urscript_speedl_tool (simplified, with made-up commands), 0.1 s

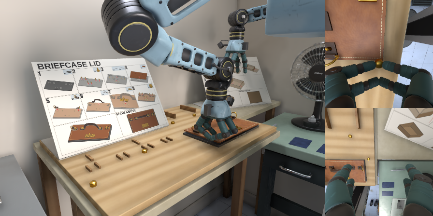R 318 96 994, -1 100 -1, 74 1 67, 112, tips 19 -66 131, 19 66 131, -19 66 131, -19 -66 131. L 155 274 630, 0 100 -1, 67 -1 -74, 10, tips 19 13 108, 19 -13 108, -19 -6 108, -19 6 108. Base. Camera 314, 0 26 97, 100 1 0

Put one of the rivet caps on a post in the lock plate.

right: speedl(in_tool([0.000, 0.000, 0.000, 0.00, 0.00, 0.00]), a=5)
right: rq_move(0)
right: set_thumb([0.000, 0.000, 0.000])
right: set_index([0.000, 0.000, 0.000])
right: set_middle([0.000, 0.000, 0.000])
right: set_ring([0.000, 0.000, 0.000])
left: speedl(in_tool([0.218, -0.007, -0.013, 0.03, 0.00, -0.47]), a=5)
left: rq_move(255)
left: set_thumb([0.000, 0.000, 0.000])
left: set_index([0.000, 0.000, 0.000])
left: set_middle([0.000, 0.000, 0.000])
left: set_ring([0.000, 0.000, 0.000])
set_base([0.000, 0.000, 0.00])
